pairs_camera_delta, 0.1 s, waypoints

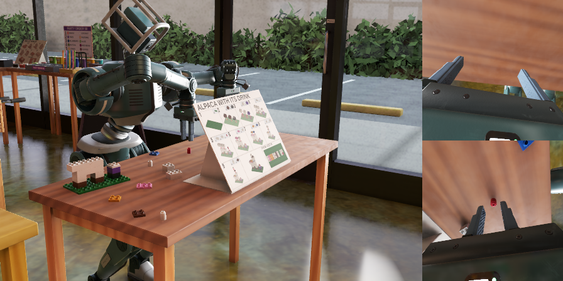R -95 -13 1841, -1 97 24, -72 -17 67, 31. L 76 -119 2074, -1 97 25, -64 18 -74, 110. Base. Camera 503, 1 -97 -24

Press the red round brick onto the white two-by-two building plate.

R: position x=+7 y=+11 z=+10 rotation rx=+0.3 ry=+0.2 rz=-0.1 | L: position x=+0 y=+0 z=+0 rotation rx=-0.4 ry=+0.1 rz=-0.3 | base forward=-1 left=+0 turn_left=+0.0
